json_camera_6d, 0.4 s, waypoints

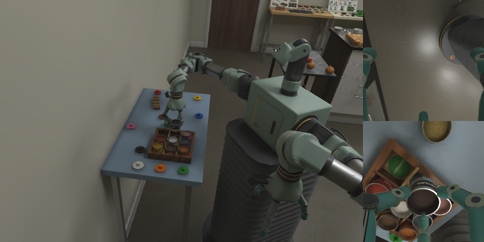R -30 4 1401, -4 82 57, 100 0 6, 44, tips 0 -30 146, 26 14 146, -27 15 146. L 265 259 779, -4 82 57, -39 -53 75, 142, tips 0 82 147, 71 -41 147, -71 -41 147. Base. Camera 908, 4 -82 -57
{"right": {"position": [-0.030, 0.004, 1.401], "rotation": [-0.051, -0.570, 0.820, 0.998, 0.002, 0.063], "gripper": 0.044, "thumb": [0.000, -0.030, 0.146], "index": [0.026, 0.014, 0.146], "middle": [-0.027, 0.015, 0.146]}, "left": {"position": [0.265, 0.259, 0.779], "rotation": [-0.921, 0.191, -0.340, -0.388, -0.535, 0.751], "gripper": 0.142, "thumb": [0.000, 0.082, 0.147], "index": [0.071, -0.041, 0.147], "middle": [-0.071, -0.041, 0.147]}, "base": [0.000, 0.000, 0.000]}

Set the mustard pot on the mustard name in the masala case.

{"right": {"position": [-0.033, 0.010, 1.390], "rotation": [-0.051, -0.566, 0.823, 0.998, 0.003, 0.064], "gripper": 0.029, "thumb": [0.000, -0.016, 0.141], "index": [0.008, 0.004, 0.138], "middle": [-0.008, 0.004, 0.138]}, "left": {"position": [0.266, 0.259, 0.779], "rotation": [-0.921, 0.191, -0.340, -0.388, -0.535, 0.751], "gripper": 0.142, "thumb": [0.000, 0.082, 0.147], "index": [0.071, -0.041, 0.147], "middle": [-0.071, -0.041, 0.147]}, "base": [0.000, 0.000, 0.000]}
